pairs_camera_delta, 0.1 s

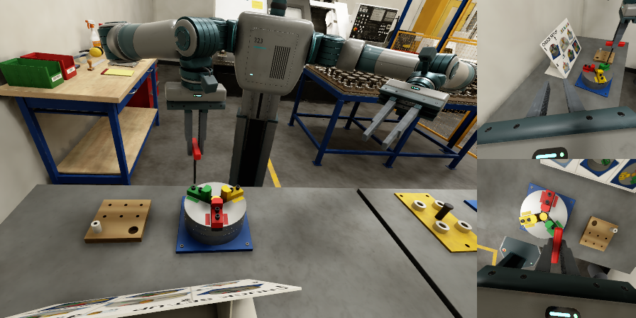R -112 -25 593, -12 82 56, -95 7 -31, 17. L 315 -46 521, -69 70 -20, -65 -48 58, 32. Base. Camera 567, 12 -82 -56

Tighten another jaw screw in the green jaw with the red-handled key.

R: position x=+4 y=+0 z=-2 rotation rx=+3.7 ry=-25.1 rz=-17.0 grip=-17 | L: position x=+0 y=+0 z=+0 | base forward=+0 left=+0 turn_left=+0.0
